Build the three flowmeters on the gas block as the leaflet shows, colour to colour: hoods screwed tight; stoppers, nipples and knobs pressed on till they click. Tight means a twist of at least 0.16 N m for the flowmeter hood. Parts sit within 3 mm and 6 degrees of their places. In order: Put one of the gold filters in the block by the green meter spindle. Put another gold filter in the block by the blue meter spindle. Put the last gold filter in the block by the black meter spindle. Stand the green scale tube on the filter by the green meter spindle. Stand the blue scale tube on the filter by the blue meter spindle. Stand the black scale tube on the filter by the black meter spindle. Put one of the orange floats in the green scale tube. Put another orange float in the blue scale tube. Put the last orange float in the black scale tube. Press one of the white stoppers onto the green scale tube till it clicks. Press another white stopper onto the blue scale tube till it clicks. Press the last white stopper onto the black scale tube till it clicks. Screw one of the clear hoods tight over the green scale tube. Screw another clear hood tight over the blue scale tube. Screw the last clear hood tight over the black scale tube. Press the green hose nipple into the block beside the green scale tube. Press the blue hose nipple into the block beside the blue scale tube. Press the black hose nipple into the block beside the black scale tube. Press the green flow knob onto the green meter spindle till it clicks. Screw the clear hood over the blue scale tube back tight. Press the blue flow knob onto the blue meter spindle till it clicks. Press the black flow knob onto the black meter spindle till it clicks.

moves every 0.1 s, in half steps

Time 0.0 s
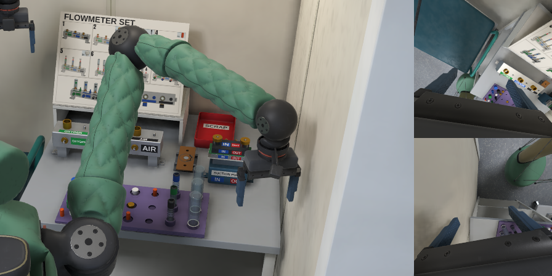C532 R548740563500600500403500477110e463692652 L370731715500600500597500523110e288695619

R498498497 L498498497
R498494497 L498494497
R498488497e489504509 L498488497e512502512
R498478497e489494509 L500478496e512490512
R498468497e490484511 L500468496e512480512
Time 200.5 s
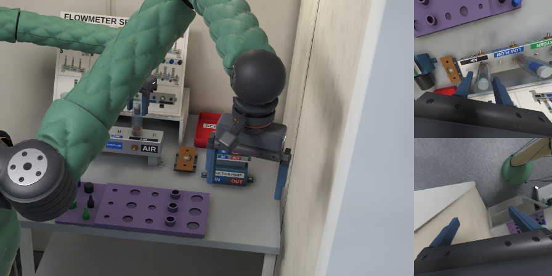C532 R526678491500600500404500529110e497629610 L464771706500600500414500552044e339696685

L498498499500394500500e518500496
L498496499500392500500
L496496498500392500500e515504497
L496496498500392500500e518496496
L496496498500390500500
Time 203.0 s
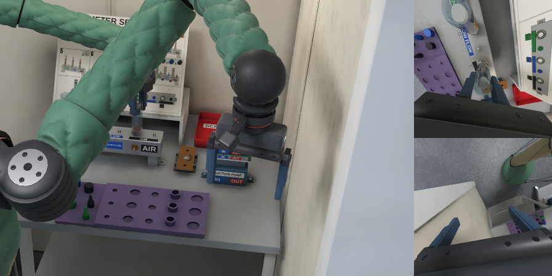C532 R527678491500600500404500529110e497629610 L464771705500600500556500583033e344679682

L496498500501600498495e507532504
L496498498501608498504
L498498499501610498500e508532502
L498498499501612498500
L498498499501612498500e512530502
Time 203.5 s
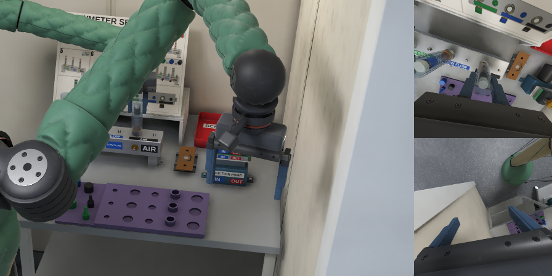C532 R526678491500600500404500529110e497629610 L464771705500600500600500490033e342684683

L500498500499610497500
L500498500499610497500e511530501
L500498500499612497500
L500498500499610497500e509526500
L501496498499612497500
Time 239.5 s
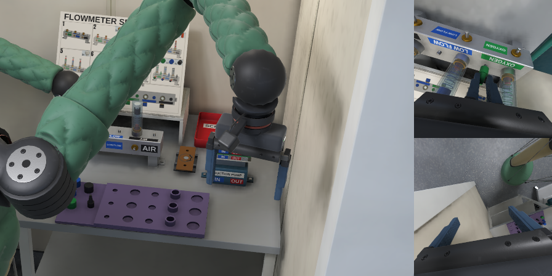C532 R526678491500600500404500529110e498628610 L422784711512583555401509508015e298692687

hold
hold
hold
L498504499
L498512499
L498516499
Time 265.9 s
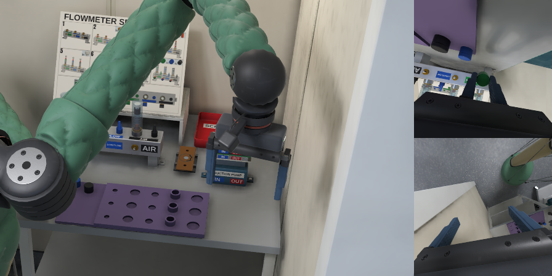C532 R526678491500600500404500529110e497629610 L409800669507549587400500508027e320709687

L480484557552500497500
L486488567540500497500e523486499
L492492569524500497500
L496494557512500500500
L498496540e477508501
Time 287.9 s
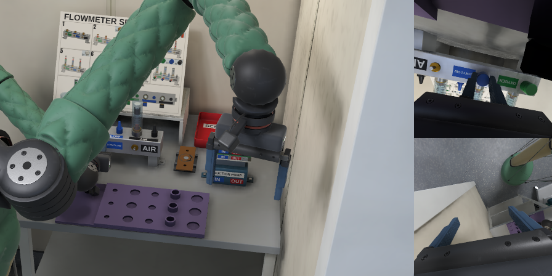C532 R526678491500600500404500529110e497629610 L435798695508521597400500508027e336716685

L501498523e504494500
L500498530
hold
L500498530
hold
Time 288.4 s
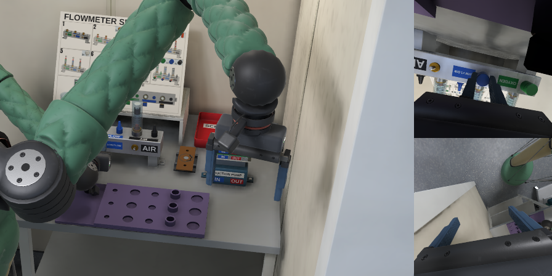C532 R526678491500600500404500529110e496630611 L435798695508521597400500508027e336715685

hold
hold
hold
L499498518
L500498509
L500498504
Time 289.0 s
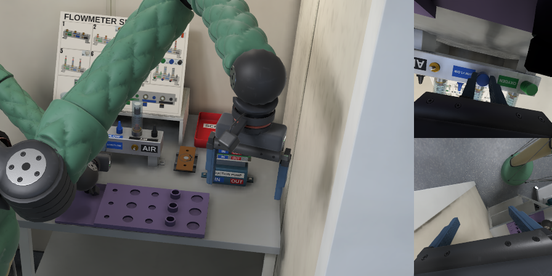C532 R526678492500600500404500528110e496630611 L435798695508521597400500508027e336716685

L499498502503500499511
hold
L499498502500500500500
hold
L496494491
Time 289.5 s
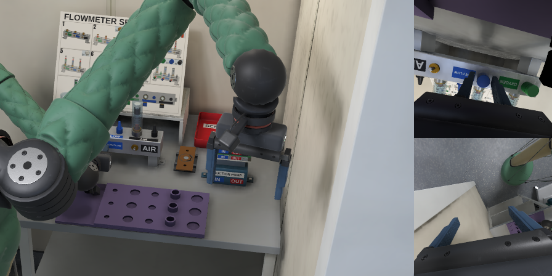C532 R526678491500600500404500529110e497629610 L436798696507521598400500508038e337716685

L495496472
L494498453494500499500
L493500446474500502500
L494502449455500503500
L492504457445500504500e453502506
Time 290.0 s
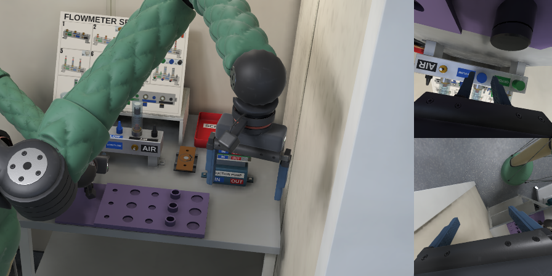C532 R526678491500600500404500529110e497629610 L435799684507542591400500508038e333717685

L493506462441500504500e449502506
L495504468441500504500e450504504
L496502466443500503500e452508504
L495500463443500503500e458508502
L493500462441500504500
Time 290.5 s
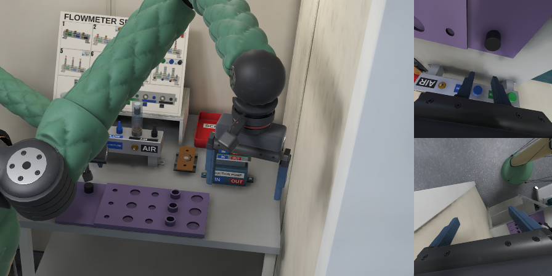C532 R526678491500600500404500529110e497629610 L434800676504579561400500508038e320718687

L495498463442500502500
L495498463443500503500
L493496462443500505500
L493494462443500505500
L494494460442500502500
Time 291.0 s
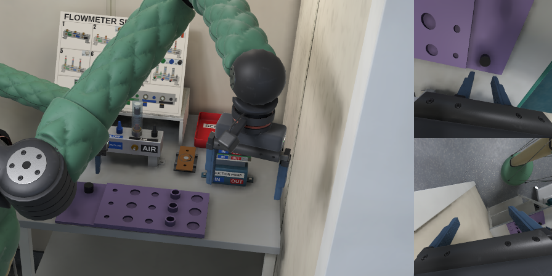C532 R526678491500600500404500529110e497629610 L433800665500600506400500508038e311723686

L495498463446500502500
L494510474460500503500
L495518484477500501500
L497514489488500500500
hold
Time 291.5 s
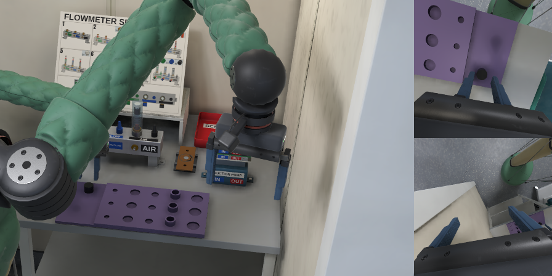C532 R526678491500600500404500529110e497629610 L432803660498598480400500508038e308731684

hold
hold
L498518499
L499538497e514518496
L499542497
L500530500
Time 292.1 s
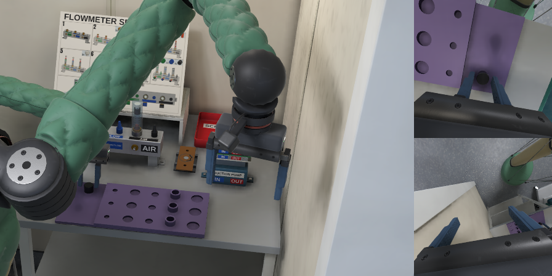C532 R526678491500600500404500529110e497629610 L432810660498598480400500508038e309734684

L498514499
hold
hold
L496496498500500500462
hold
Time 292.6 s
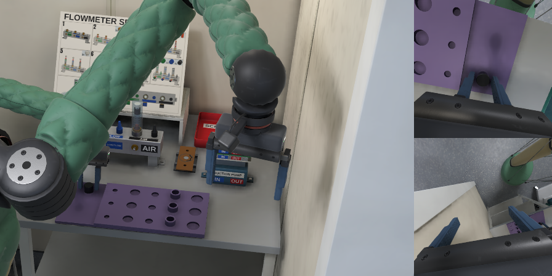C532 R526678491500600500404500529110e497629610 L432812660498598480400500508029e309735683

hold
hold
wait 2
L502476501505500498500
L506458506514500499500
L519460515531500497500
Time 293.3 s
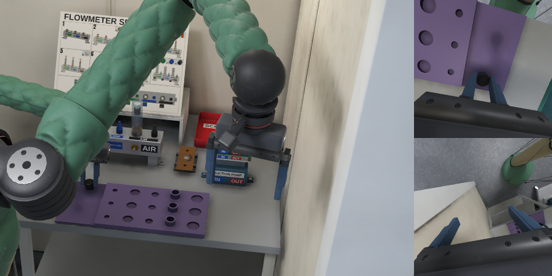C532 R526678491500600500404500529110e497629610 L433807661499599484400500508027e310732684

L529476523548500496500
L536486526557500497500
L537490527557500497500
L535492528557500495500
L532492529557500495500
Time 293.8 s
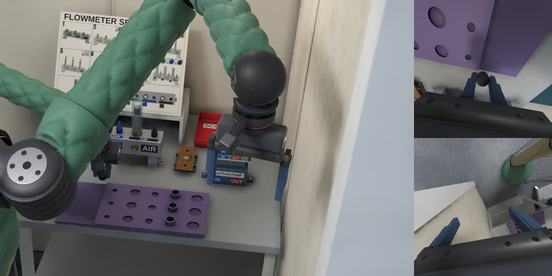C532 R527678491500600500404500529110e497629610 L443804668502595531400500508027e323722686

L533490527557500495500
L534488525557500495500
L535488524557500497500e586480488
L536488522558500498500e588484485
L536484522559500496500e588490480
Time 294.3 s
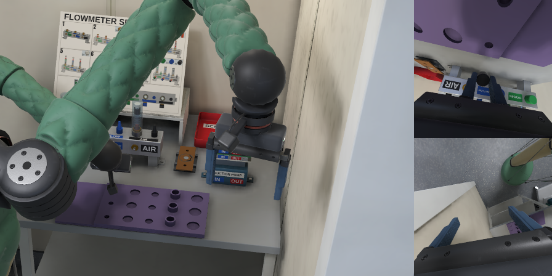C532 R526678491500600500404500529110e497629610 L452802675506566575400500508027e344717683

L533484523557500495500
L532484525557500497500
L531484526552500497500
L523486529539500496500
L512490527524500497500
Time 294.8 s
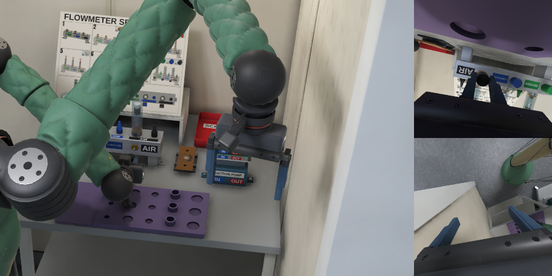C532 R527678491500600500404500528110e497629611 L461799682508525597400500508027e363716677

L504492518
hold
hold
hold
L498498508
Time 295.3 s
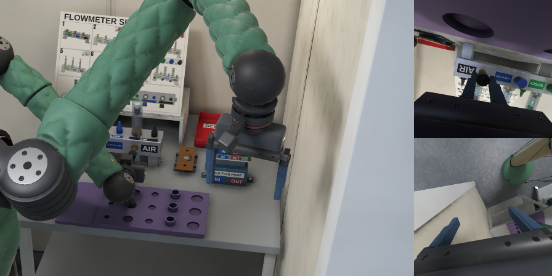C532 R526678491500600500404500529110e497629610 L462798684508520598400500508027e364715677

L500500516
L498498520
L498498517
L499496515
L498496512
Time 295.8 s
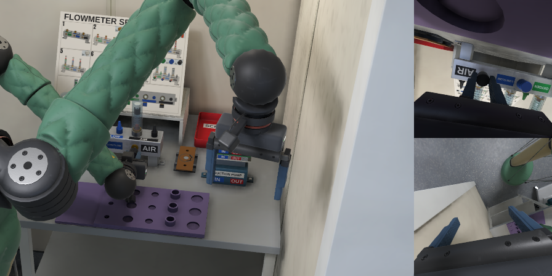C532 R526678491500600500404500529110e497629610 L463798689508520598400500508027e363715677

L499496511
L498496508
L498496504
hold
hold
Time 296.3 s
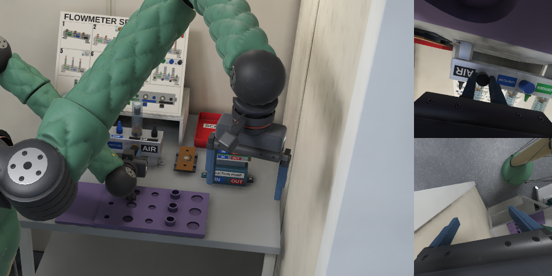C532 R526678491500600500404500529110e497629610 L463798691508520598400500508027e362715677

hold
L499496506
L499496513
L499496518
L499498515
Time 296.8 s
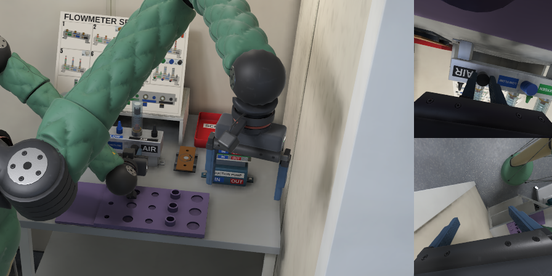C532 R526678491500600500404500529110e497629610 L463798693508520598400500508027e362715678

L499498522500500500500
L501498528e503496499
L501498528
L501498528
hold
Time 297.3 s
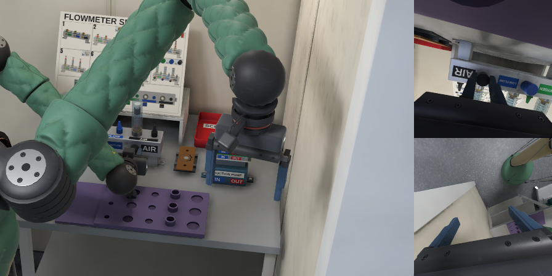C532 R526678491500600500404500529110e496630611 L463798693508521597400500508027e362714678

hold
hold
hold
L500498516
L499498506
L499498502
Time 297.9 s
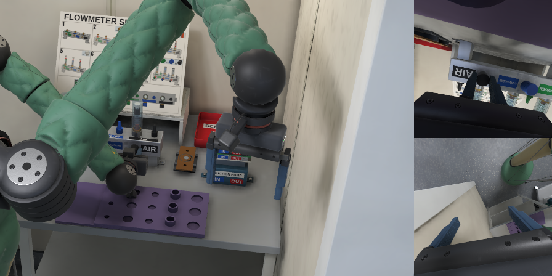C532 R526678492500600500404500528110e496630611 L463798693508521598400500508027e362714678

L497498501500500500511
L497498501
hold
hold
L498494492
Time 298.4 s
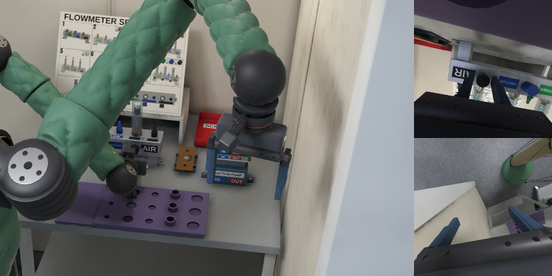C532 R526678491500600500404500529110e497629610 L463798694508521598400500508038e362714678

L496494475
L494492453
L493476437
L492454432
L493436434e513470498
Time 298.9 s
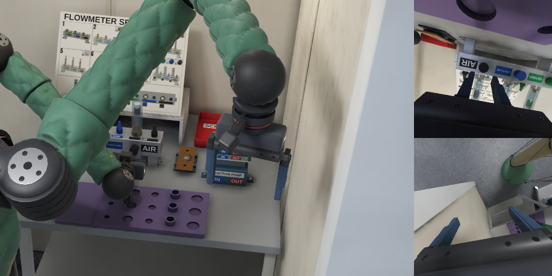C532 R526678491500600500404500529110e497629610 L462792680508521597400500508038e364713677

L494428444
L494438460
L496458475
L496478486
L497490496
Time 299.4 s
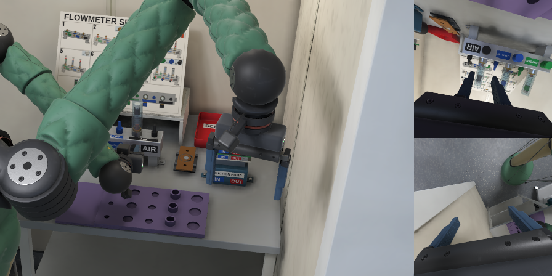C532 R526678491500600500404500529110e497629611 L461781672508521597400500508038e365706677

hold
hold
hold
hold
hold
hold
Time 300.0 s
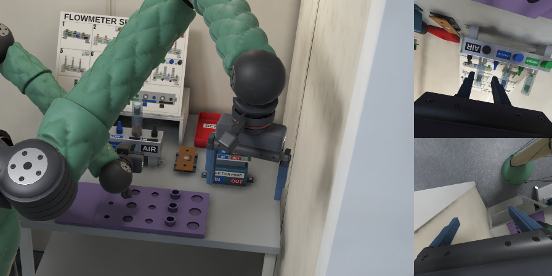C532 R526678491500600500404500529110e497629610 L461781672508521597400500508038e365706677

hold
hold
hold
hold
hold
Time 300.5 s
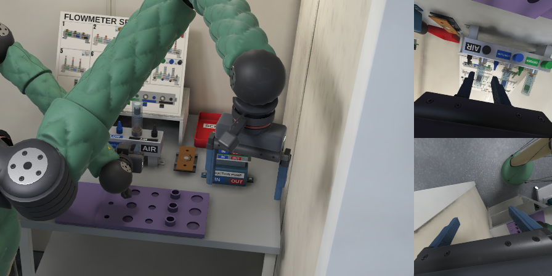C532 R526678491500600500404500529110e497629610 L461781672508521597400500508038e365706677

done
